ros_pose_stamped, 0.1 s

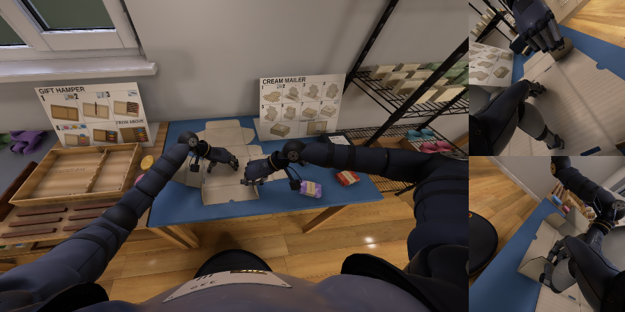R 408 -105 48, 5 5 -100, 1 100 5, 0, tips 18 38 102, 19 58 102, 7 44 69, -10 40 61, -21 40 55. L 511 12 14, 2 -3 -100, -4 100 -3, 96, tips 15 15 121, 21 -106 124, 4 -108 125, -13 -107 121, -29 -104 102. Base. Head -5 52. Camera 121 -6 609, 61 -5 -79, -9 -100 0
right_pose: {position: {x: 0.4082, y: -0.1046, z: 0.0477}, orientation: {x: 0.005, y: 0.999, z: 0.024, w: 0.023}}
right_gripper: {position: 0.0000}
right_thumb: {thumb_x: 0.0182, thumb_y: 0.0381, thumb_z: 0.1018}
right_index: {index_x: 0.0191, index_y: 0.0579, index_z: 0.1024}
right_middle: {middle_x: 0.0067, middle_y: 0.0439, middle_z: 0.0689}
right_ring: {ring_x: -0.0097, ring_y: 0.0400, ring_z: 0.0608}
right_little: {little_x: -0.0208, little_y: 0.0402, little_z: 0.0549}
left_pose: {position: {x: 0.5108, y: 0.0115, z: 0.0139}, orientation: {x: -0.019, y: 1.000, z: -0.017, w: 0.011}}
left_gripper: {position: 0.0960}
left_thumb: {thumb_x: 0.0152, thumb_y: 0.0154, thumb_z: 0.1212}
left_index: {index_x: 0.0207, index_y: -0.1058, index_z: 0.1238}
left_middle: {middle_x: 0.0039, middle_y: -0.1084, middle_z: 0.1247}
left_ring: {ring_x: -0.0128, ring_y: -0.1065, ring_z: 0.1212}
left_little: {little_x: -0.0285, little_y: -0.1043, little_z: 0.1023}
base: {forward: 0.0000, left: 0.0000, turn_left: 0.000}
head: {pan: -0.088, tilt: 0.909}

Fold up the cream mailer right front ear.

right_pose: {position: {x: 0.4000, y: -0.1338, z: 0.0428}, orientation: {x: 0.000, y: 0.998, z: 0.003, w: 0.063}}
right_thumb: {thumb_x: 0.0181, thumb_y: 0.0340, thumb_z: 0.1043}
right_index: {index_x: 0.0186, index_y: 0.0610, index_z: 0.1060}
right_middle: {middle_x: 0.0066, middle_y: 0.0439, middle_z: 0.0703}
right_ring: {ring_x: -0.0097, ring_y: 0.0399, ring_z: 0.0618}
right_little: {little_x: -0.0209, little_y: 0.0396, little_z: 0.0563}
left_pose: {position: {x: 0.5079, y: 0.0148, z: -0.0073}, orientation: {x: -0.022, y: 1.000, z: -0.001, w: -0.001}}
left_gripper: {position: 0.0922}
left_thumb: {thumb_x: 0.0178, thumb_y: 0.0078, thumb_z: 0.1232}
left_index: {index_x: 0.0207, index_y: -0.1052, index_z: 0.1245}
left_middle: {middle_x: 0.0039, middle_y: -0.0914, middle_z: 0.1277}
left_ring: {ring_x: -0.0128, ring_y: -0.1067, ring_z: 0.1212}
left_little: {little_x: -0.0285, little_y: -0.1044, little_z: 0.1022}
